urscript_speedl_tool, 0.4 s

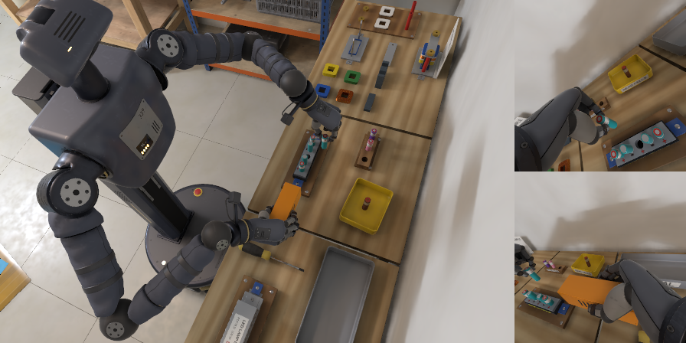R -36 919 370, 30 67 68, 92 0 -40, 41, tips 15 15 124, 21 71 125, 4 71 126, -13 71 122, -28 89 109. L 103 926 614, 1 100 0, -92 1 40, 5, tips 15 -32 124, 16 -58 125, 7 -45 62, -10 -43 56, -22 -42 51. Base. Camera 1080, -10 87 48, 99 12 0

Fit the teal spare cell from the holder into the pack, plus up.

speedl(in_tool([0.000, 0.000, 0.000, 0.00, 0.00, 0.00]), a=5) # right
rq_move(185) # right
set_thumb([0.000, 0.000, 0.000]) # right
set_index([0.000, 0.000, 0.000]) # right
set_middle([0.000, 0.000, 0.000]) # right
set_ring([0.000, 0.000, 0.000]) # right
set_little([0.000, 0.000, 0.000]) # right
speedl(in_tool([0.041, 0.108, 0.103, 0.00, 0.00, 0.00]), a=5) # left
rq_move(255) # left
set_thumb([0.003, -0.001, 0.000]) # left
set_index([0.000, 0.001, 0.000]) # left
set_middle([0.000, 0.000, 0.000]) # left
set_ring([0.000, 0.000, 0.000]) # left
set_little([0.000, 0.000, 0.000]) # left
set_base([0.000, 0.000, 0.000])
